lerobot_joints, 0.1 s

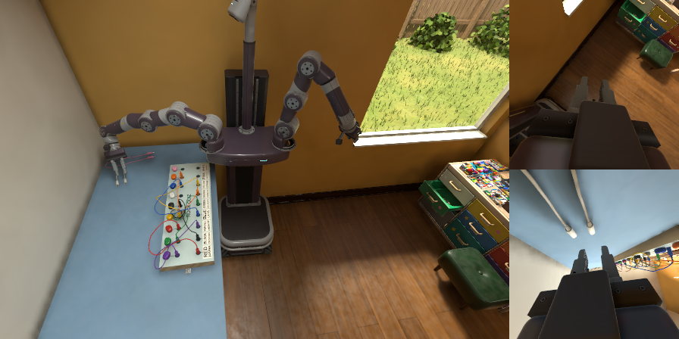R joints 103 69 30 20 -144 -90 -133, 80 -672 66, 67 25 -70, -34 94 1, 28. L joints 62 7 -8 142 114 -35 -67, 111 529 282, -30 55 -78, 87 50 2, 25. Torso joints 663. Base. Camera 1066 -114 1043, -70 11 -70, 10 99 5
{"right_j1.pos": 103.4, "right_j2.pos": 68.7, "right_j3.pos": 30.3, "right_j4.pos": 20.0, "right_j5.pos": -143.8, "right_j6.pos": -90.2, "right_j7.pos": -133.0, "right_grip.pos": 30, "left_j1.pos": 61.6, "left_j2.pos": 7.0, "left_j3.pos": -8.0, "left_j4.pos": 141.7, "left_j5.pos": 114.2, "left_j6.pos": -35.1, "left_j7.pos": -66.8, "left_grip.pos": 26, "t1.pos": 663.4, "forward.pos": 0.0, "left.pos": 0.0, "turn_left.pos": 0.0}

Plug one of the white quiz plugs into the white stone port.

{"right_j1.pos": 103.4, "right_j2.pos": 73.9, "right_j3.pos": 27.9, "right_j4.pos": 18.4, "right_j5.pos": -144.2, "right_j6.pos": -89.7, "right_j7.pos": -134.3, "right_grip.pos": 24, "left_j1.pos": 61.6, "left_j2.pos": 7.0, "left_j3.pos": -8.0, "left_j4.pos": 141.7, "left_j5.pos": 114.2, "left_j6.pos": -35.1, "left_j7.pos": -66.8, "left_grip.pos": 26, "t1.pos": 663.4, "forward.pos": 0.0, "left.pos": 0.0, "turn_left.pos": 0.0}
